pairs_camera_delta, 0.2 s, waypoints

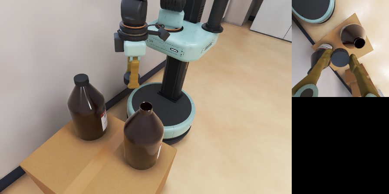R -38 -58 503, -7 72 69, 17 69 -70, 45. Camera 975, 7 -73 -68

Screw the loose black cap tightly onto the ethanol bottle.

position x=+31 y=+24 z=-27 rotation rx=+1.3 ry=-17.0 rz=-16.5 grip=-10
